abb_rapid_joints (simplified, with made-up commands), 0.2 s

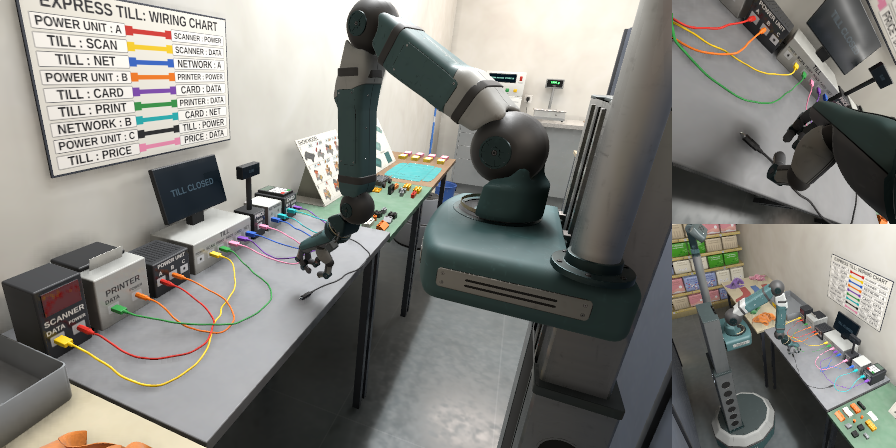R joints 19 52 133 -41 -8, 448 -120 849, -3 -8 -100, 98 -21 -1, 10, tips 18 29 107, 17 65 108, 7 43 74. Torso joints 751. Base. Camera 52 709 1343, 36 -86 -36, -91 -40 5
MoveAbsJ [18.6,51.6,133.4,-41.5,-8.3], v10, fine, tool0;
g_MoveTo 10.0;
Set_thumb [17.7,29.2,106.6];
Set_index [17.5,65.1,108.0];
Set_middle [6.6,43.2,73.9];
Set_torso [751.5];
Set_base [0.0,0.0,0.0];

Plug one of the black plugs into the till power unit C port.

MoveAbsJ [18.8,53.2,132.6,-42.8,-8.2], v40, fine, tool0;
Set_index [17.9,64.7,107.5];
Set_middle [6.6,43.4,73.6];
